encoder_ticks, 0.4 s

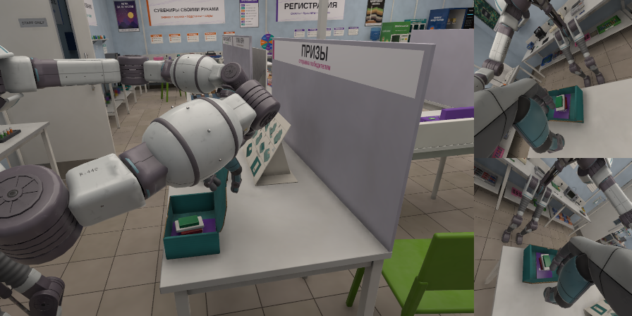R joints 89 34 -56 74 103 -105 -106, 760 -172 1026, 16 13 -98, -80 59 -5, 40, tips 21 27 153, 30 88 154, 6 88 154. L joints 107 31 -89 68 123 -91 -115, 780 117 1025, 14 -14 -98, 84 54 4, 63, tips 21 -16 153, 30 -99 155, 6 -100 155. Torso joints 494. Base. Camera 690 -870 1400, 14 91 -39, 99 -17 -3
3059,2432,1408,2892,3215,857,837,40,21,27,153,30,88,154,6,88,154,3270,2400,1031,2816,3451,1008,737,63,21,-16,153,30,-99,155,6,-100,155,494,0,0,2048

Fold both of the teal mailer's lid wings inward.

3008,2449,1421,2924,3205,930,899,40,22,27,153,30,89,154,6,88,154,3238,2425,1026,2857,3453,1091,804,46,22,-24,153,30,-91,155,6,-90,155,494,0,0,2048
